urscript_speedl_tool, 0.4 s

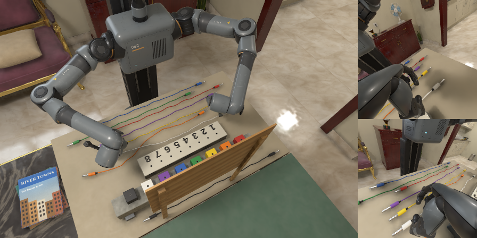R -271 979 427, -40 92 5, 47 16 87, 13, tips 17 26 108, 26 66 108, 6 44 74, -13 40 67. L 223 957 633, 26 96 -5, 24 -11 -96, 13, tips 17 -26 108, 26 -66 108, 6 -44 75, -13 -40 67. Base. Camera 1896, 3 86 52, 100 -3 0

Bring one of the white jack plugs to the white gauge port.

speedl(in_tool([-0.026, 0.012, 0.045, 0.11, 0.01, -0.48]), a=5) # right
rq_move(220) # right
set_thumb([0.000, 0.000, 0.000]) # right
set_index([0.000, 0.000, 0.000]) # right
set_middle([0.000, 0.000, 0.000]) # right
set_ring([0.000, 0.000, 0.000]) # right
speedl(in_tool([0.022, -0.039, 0.085, 0.26, 0.28, -0.59]), a=5) # left
rq_move(220) # left
set_thumb([0.000, 0.000, 0.000]) # left
set_index([0.000, 0.000, 0.000]) # left
set_middle([0.000, 0.000, 0.000]) # left
set_ring([0.000, 0.000, 0.000]) # left
set_base([0.000, 0.000, 0.000])
